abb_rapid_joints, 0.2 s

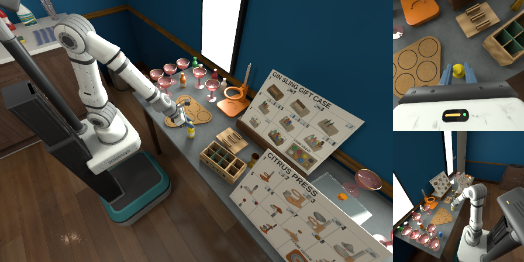R joints 47 5 139 82 13 -100, 394 -293 106, 53 -26 -81, -44 -90 0, 27. Torso joints 400. Base. Camera 9 -796 857, 40 47 -79, 77 -64 0
MoveAbsJ [47.5,5.2,139.1,82.4,12.6,-99.6], vmax, fine, tool0;
g_MoveTo 27.5;
Set_torso [400.5];
Set_base [0.0,0.0,0.0];

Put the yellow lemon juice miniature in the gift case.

g_MoveTo 0.0;
